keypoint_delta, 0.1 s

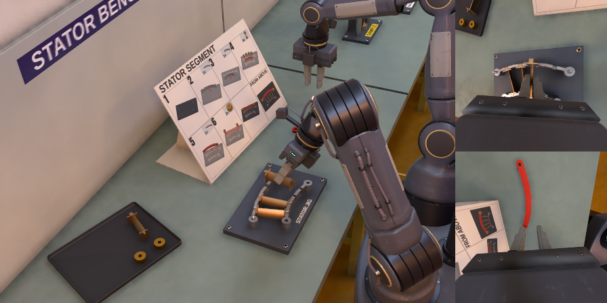R 188 888 1366, 0 100 0, 85 0 -52, 24. L 72 953 1044, -50 87 -3, 50 32 81, 5. Base. Camera 1039, -4 64 77, 100 6 0

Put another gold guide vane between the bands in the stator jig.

R500500500 L502514499499500498503503506 B500500500
